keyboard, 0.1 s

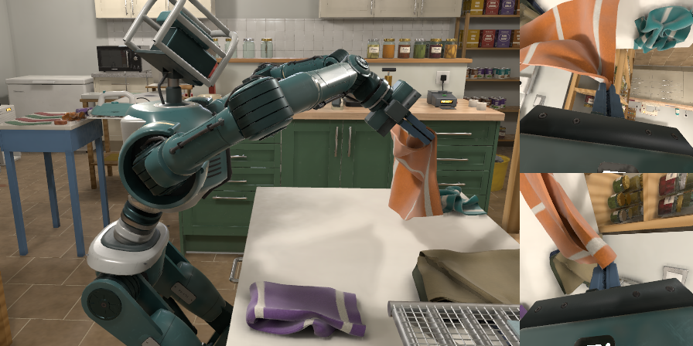R 348 205 974, 78 62 -4, 62 -78 -2, 3. L 365 205 1306, 69 63 -37, 47 0 88, 4. Base. Camera 1312, 0 28 96, 100 0 0

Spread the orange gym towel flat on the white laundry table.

R> x1 L> x3
